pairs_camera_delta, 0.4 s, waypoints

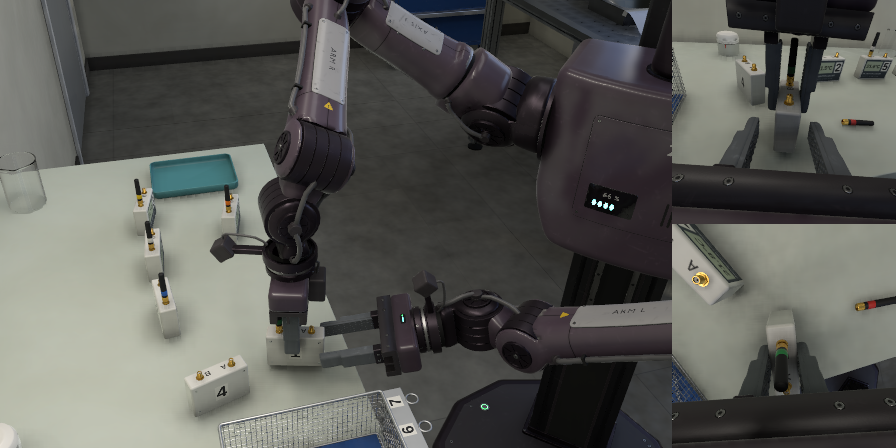R -59 156 911, -1 83 56, 2 -56 83, 24. L -9 166 915, -98 17 10, -1 -56 83, 50. Camera 692, 1 -83 -56

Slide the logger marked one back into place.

R: position x=-48 y=-22 z=+26 rotation rx=-0.3 ry=+19.7 rz=+13.1 grip=-24 | L: position x=+28 y=-5 z=-2 rotation rx=+0.0 ry=-0.2 rz=+0.3
